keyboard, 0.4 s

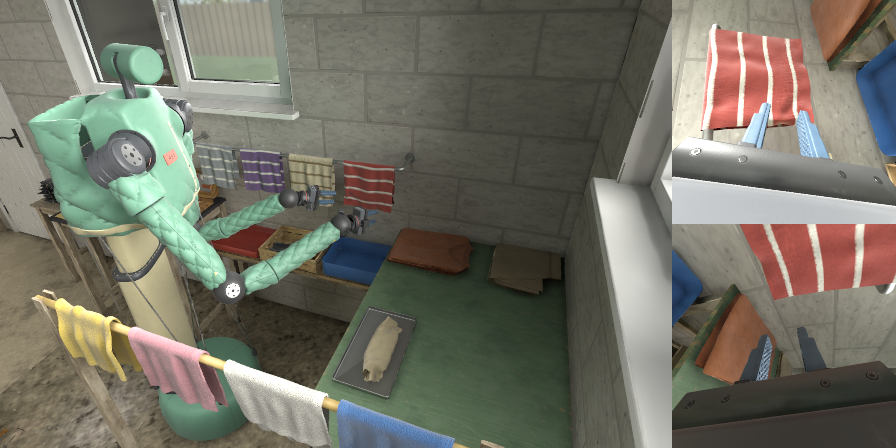R 115 941 1552, 71 24 66, 17 -97 17, 35. L -68 899 1669, 92 21 34, -25 96 9, 35. Base. Camera 1974, -3 53 85, 100 6 0

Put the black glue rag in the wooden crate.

R> d1 f1 w1 L> d1 f1 w1
